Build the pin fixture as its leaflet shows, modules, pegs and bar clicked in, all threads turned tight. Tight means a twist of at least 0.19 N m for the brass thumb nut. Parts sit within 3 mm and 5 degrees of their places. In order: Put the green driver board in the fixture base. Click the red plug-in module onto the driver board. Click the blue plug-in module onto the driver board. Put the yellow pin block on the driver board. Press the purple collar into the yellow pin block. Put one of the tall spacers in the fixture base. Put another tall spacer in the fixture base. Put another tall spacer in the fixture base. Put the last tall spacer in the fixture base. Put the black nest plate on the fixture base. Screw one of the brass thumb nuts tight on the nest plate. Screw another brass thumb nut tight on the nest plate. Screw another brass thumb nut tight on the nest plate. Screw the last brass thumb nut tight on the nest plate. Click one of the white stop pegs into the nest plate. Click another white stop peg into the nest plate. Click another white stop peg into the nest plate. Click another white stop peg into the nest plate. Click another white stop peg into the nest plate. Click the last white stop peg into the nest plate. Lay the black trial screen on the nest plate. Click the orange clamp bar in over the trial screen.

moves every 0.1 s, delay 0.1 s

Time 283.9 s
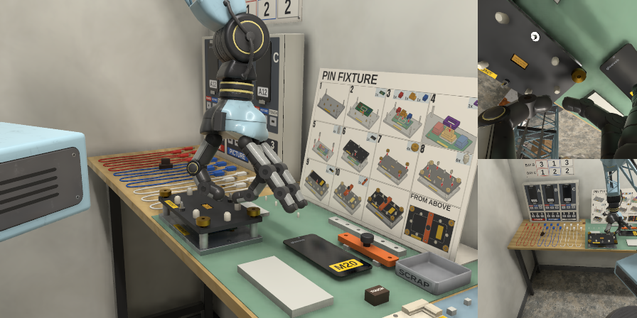C514 R502567449492598483591500459015t500480658i530623658m500518660r470623658e439407444

R500492500r500501499
R501496500
hold
hold
hold
Rt500498503m500503503
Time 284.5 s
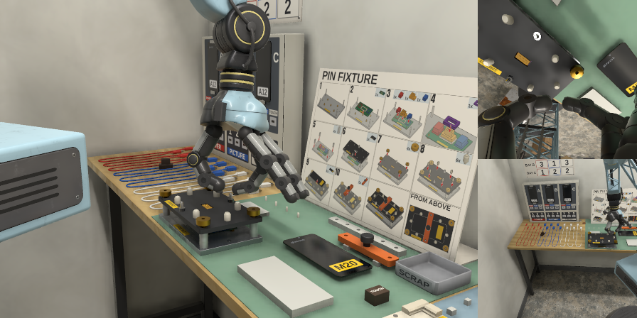C514 R502564449492598483591500459015t500480658i530624657m500518660r470624657e438405442

Rt500483514m500518513
Rt500459521m500544520
Rt500441516m500559515
Rt500443505m500553504
Rt500463498m500533497
Rt500481496
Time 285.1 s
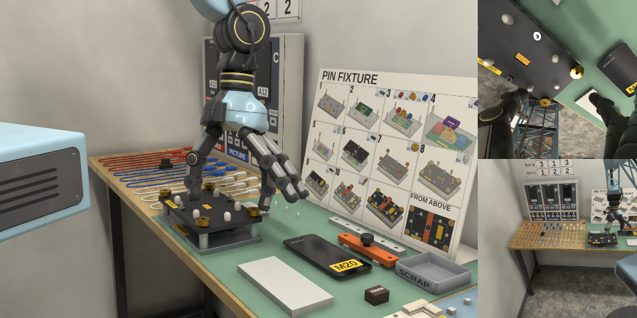C514 R502564449492598483591500459109t500436680i530624657m500568682r470624657e438405442

hold
Rt500497499
R501500500500499500500t500502499m500496500
R504500499501497500500t500506500m500493500
R509500497501495500500t500509500m500490500
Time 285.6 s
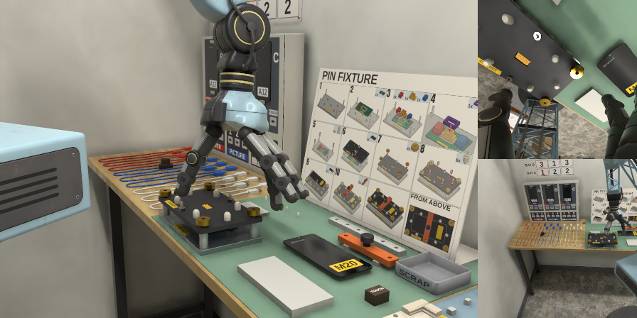C514 R502564449492598483591500460153t500409676i530624657m500589678r470624657e438405442

R513500496501492499500t500510500m500490500
R515500496502491499500t500510500m500490500
R515500496502491499500t500508499m500490499
R515500495502491499500t500507499m500489499
R515500496502490499500t500506499m500489500
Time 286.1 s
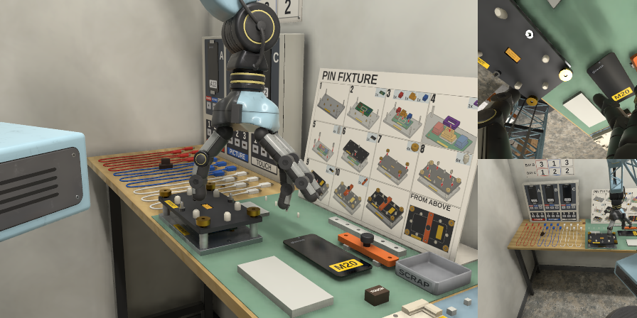C514 R509564447495599485596500473127t500423677i530624657m500573678r470624657e443404440

R515500496502490500500t500506499m500489500
R516500496502491500500t500507500m500489501
R515500496502491500500t500508500m500489500
R515499496502490499500t500509500m500489500
R515499496503490499500t500509500m500488500
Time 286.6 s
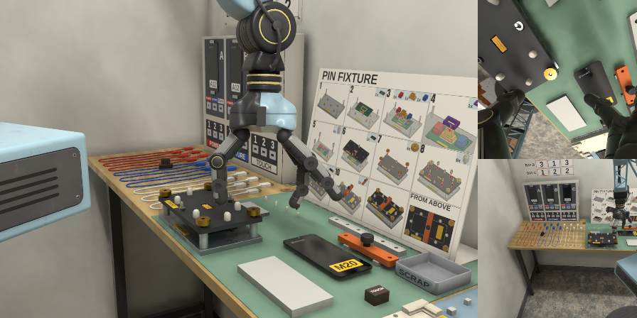C514 R517564445498599487600501491101t500432676i530624657m500556678r470624657e451403436

R515500496503491500500t500509500m500488500
R515500495502491500500t500509500m500489500
R515500496502491500500t500510500m500495500
R515500496502491500500t500509500m500496500
R515501496502490500500t500510500
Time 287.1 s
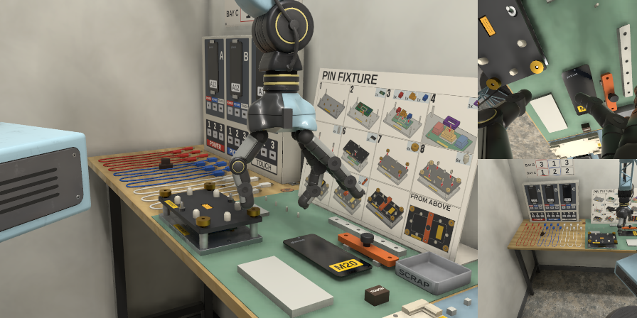C514 R525564443501600491600500509073t500444676i530624657m500541678r470624657e459401432

R515502496502490500500t500510500
R515503496502491500500t500501500
R516503496502491500500t500505499i500498502m500489498r500498502e517502493
R515504496503491501500t500501500i500501500m500499500r500501500e517502493
R514506496503491501500t500505500e519503492
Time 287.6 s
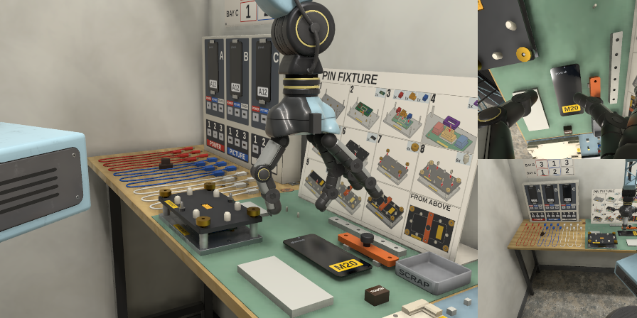C514 R533565441502600495596500527060t500453676i530624657m500537678r470624657e468401428

R513508496502490501500t500505500e520503492
R511510497502490500500
R508512498502491500500
R505512499502493501500
R502510500501496501500
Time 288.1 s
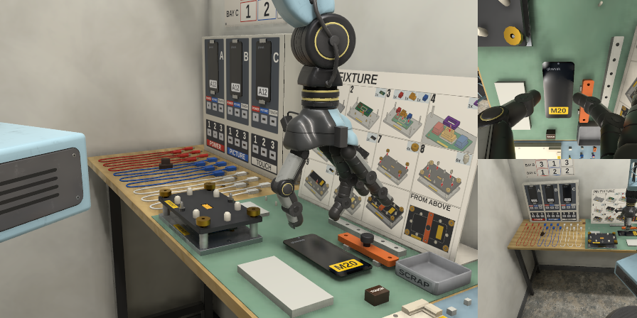C514 R539570439501600499590500544055t500459676i530625657m500537678r470624658e478404424

R500507500501498500500
hold
R500501499
hold
R500500500
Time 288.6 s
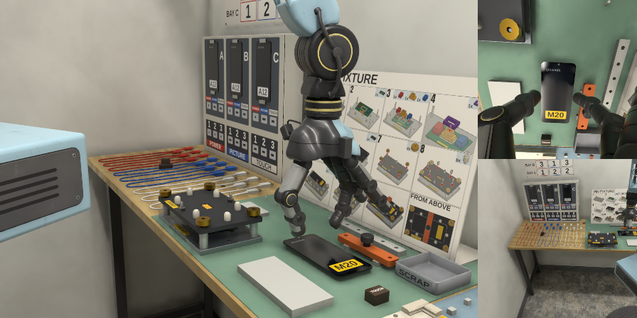C514 R540574439500600500588500548055t500459676i530625657m500537678r470624658e482405423

R500504500
R500511501
R500516501
R500515501
R499512500
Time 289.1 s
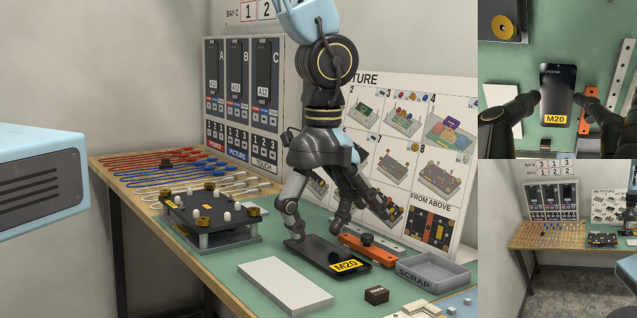C514 R540577439500600500588500548055t500459676i530625657m500537678r470624658e484408425

R500508500
hold
R500501499
hold
hold
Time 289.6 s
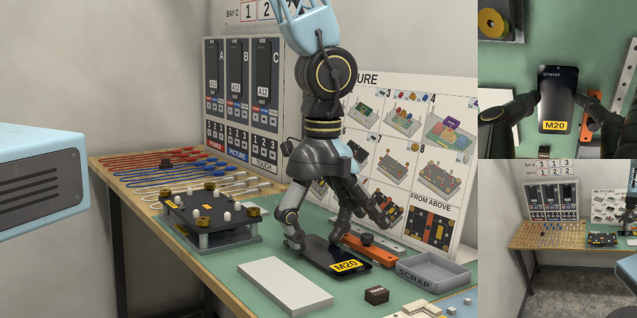C514 R540581439500600500588500548055t500459676i530625657m500538678r470624658e487410426

hold
R500501500m500501500
hold
hold
R500501500t500501500m500499500
Rt500505500m500495500
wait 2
Rt500505500m500495500
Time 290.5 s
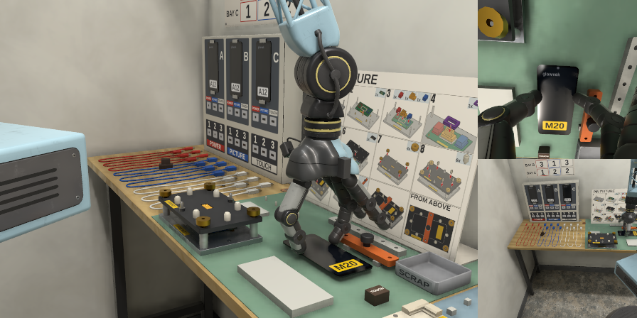C514 R540581439500600500588500548052t500462676i530625657m500537678r470624658e487410425

Rt500505500m500495500
Rm500495500
Rt500501500m500497500
Rt500505499i500497503m500491498r500498502
Rt500508497i500493506m500486496r500494505
R499501500t500509497i500492507m500485496r500490508
